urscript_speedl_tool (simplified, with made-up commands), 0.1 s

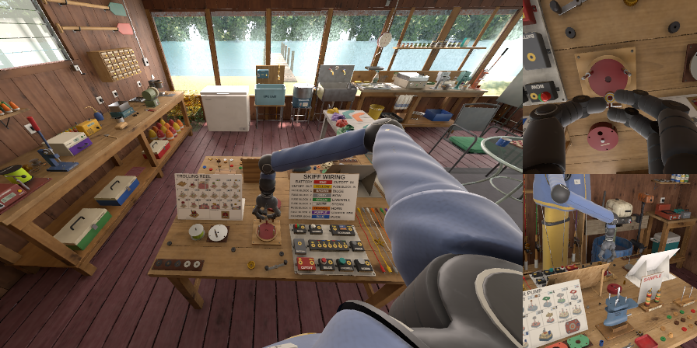R 25 808 602, -1 100 0, -98 -1 20, 5, tips 0 -16 159, 15 15 160, -15 7 159. Base. Camera 937, 0 63 77, 100 0 0

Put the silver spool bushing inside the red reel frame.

speedl(in_tool([0.003, 0.001, 0.199, 0.00, 0.00, 0.00]), a=5)
rq_move(255)
set_thumb([0.000, 0.000, 0.000])
set_index([0.000, 0.000, 0.000])
set_middle([0.000, 0.000, 0.000])
set_base([0.000, 0.000, 0.00])
